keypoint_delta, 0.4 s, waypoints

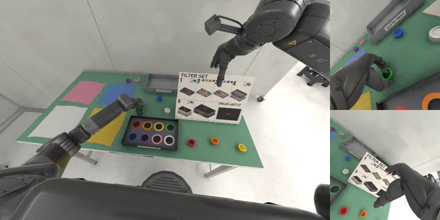R 194 243 363, 0 100 0, 10 0 99, 96, tips 15 -12 123, 21 106 124, 4 106 125, -13 107 122, -28 104 102. L -175 614 475, 0 100 0, -10 0 -99, 36, tips 15 -20 124, 23 -71 125, 6 -71 125, -10 -40 60, -21 -40 54. Base. Head 6 52. Camera 633, 0 79 61, 100 0 0

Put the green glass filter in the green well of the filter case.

R500500500 L500485500502500515498500485t500489499i500506499m500505498r500499498l500499497 B500500500 E501500
